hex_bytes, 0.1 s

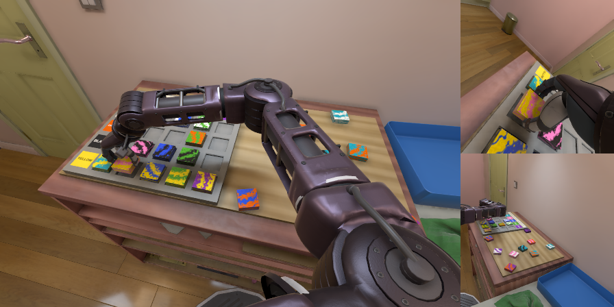R -288 434 343, 0 100 0, -97 0 22, 46, tips 13 9 104, 20 68 105, 6 68 105, -8 36 47, -18 35 42. Base. Head -31 50. Camera 1374, 0 76 65, 100 0 0

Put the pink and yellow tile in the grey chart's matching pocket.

80280C83F8008008009BF800800800800800800800800800800800800800800800800800800800800
